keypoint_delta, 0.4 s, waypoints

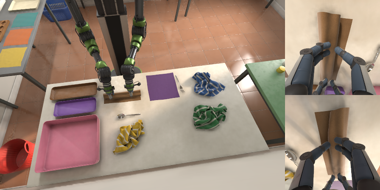R -269 999 491, 0 100 0, -13 0 99, 10, tips 0 -14 145, 12 13 147, -12 13 147. L -109 999 513, 0 100 0, 14 0 -99, 10, tips 0 14 145, 12 -13 147, -12 -13 147. Base. Camera 1057, -1 90 44, 100 1 0

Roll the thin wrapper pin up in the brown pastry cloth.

R499500502503501484499501514t500492500i500508500m500508500 L499501504503500482500501512t500508500i500492500m500492500 B500500500
